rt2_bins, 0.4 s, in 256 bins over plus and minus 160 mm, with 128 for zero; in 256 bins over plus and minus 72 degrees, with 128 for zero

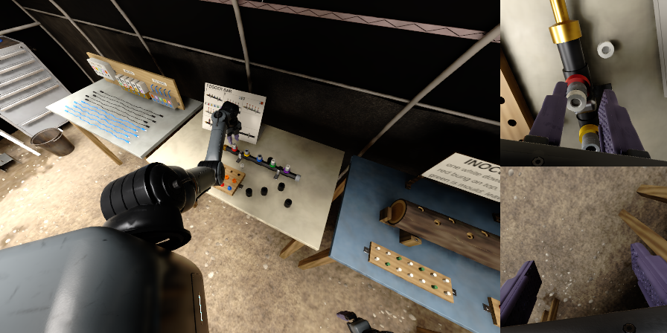R 469 -164 861, 0 0 -100, 0 100 0, 94. L 285 763 939, -1 0 -100, 93 37 -1, 35. Base. Head 73 55. Camera 181 69 1656, 16 55 -82, 96 -29 0

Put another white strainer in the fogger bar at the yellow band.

0 128 128 128 128 128 128 0 135 157 90 128 128 66 161 128 128 128 128 128
